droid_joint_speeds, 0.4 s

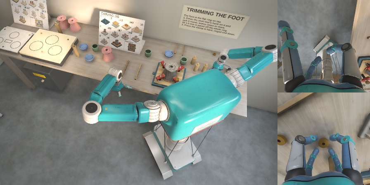R joints 27 100 -57 123 81 -56 -35, 292 -471 24, 0 1 -100, 32 95 1, 44, tips 0 -29 123, 29 0 123, 0 28 123, -28 0 123. L joints 65 94 -61 127 -83 83 46, 352 377 174, 0 1 -100, 100 -5 0, 22, tips 0 18 111, 94 0 110, 0 -17 111, -94 0 110. Torso joints 397. Base. Camera -308 513 1256, 47 -21 -86, -41 -91 0

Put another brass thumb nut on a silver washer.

[-0.03, -0.07, -0.02, -0.05, -0.06, 0.02, 0.01, 0.65, 0.000, 0.000, 0.000, 0.000, 0.000, 0.000, 0.000, 0.000, 0.000, 0.000, 0.000, 0.000, 0.00, 0.00, 0.00, 0.00, 0.00, 0.00, 0.00, 0.82, 0.000, 0.000, 0.000, 0.000, 0.000, 0.000, 0.000, 0.000, 0.000, 0.000, 0.000, 0.000, 0.000, 0.000, 0.000, 0.000]
